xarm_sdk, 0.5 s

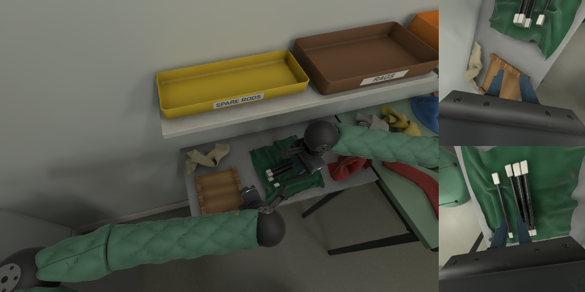R 677 -120 61, 0 0 -100, 98 18 0, 21. L 615 87 74, 62 -5 -79, -78 -21 -59, 34. Base. Camera 417 211 748, 52 -9 -85, -21 -98 -3
right.set_servo_cartesian([676.8, -120.5, 61.5, 179.7, 0.1, 100.1])
right.set_gripper_position(160)
left.set_servo_cartesian([614.7, 87.2, 73.8, -143.0, -9.7, -81.8])
left.set_gripper_position(263)
base.move(0.0, 0.0, 0.0)

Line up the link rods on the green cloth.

right.set_servo_cartesian([664.1, -139.9, 36.9, 179.7, 0.0, 97.1])
right.set_gripper_position(149)
left.set_servo_cartesian([614.7, 87.0, 73.9, -143.0, -9.7, -81.8])
base.move(-0.1, 0.0, 0.0)
